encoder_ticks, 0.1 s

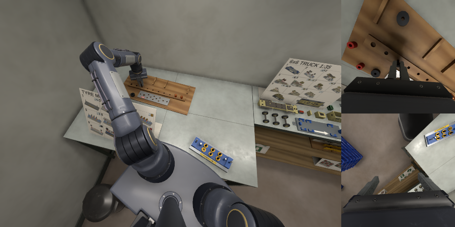R joints -16 -3 -39 97 -21 77 -4, 331 -429 1158, 1 0 -100, 29 96 0, 110. L joints 57 53 22 68 -41 53 -156, 437 580 833, -1 0 -100, 73 -69 0, 8. Torso joints 582. Base. Head 35 61. Camera 26 38 1577, 39 27 -88, 57 -82 0
1869,2014,1599,3152,1814,2926,2006,110,2695,2651,2295,2822,1586,2650,272,8,582,0,0,2048,2441,2747

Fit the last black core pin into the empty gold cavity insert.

1869,2014,1598,3153,1814,2926,2006,110,2693,2597,2306,2852,1602,2678,274,0,582,0,0,2048,2440,2746
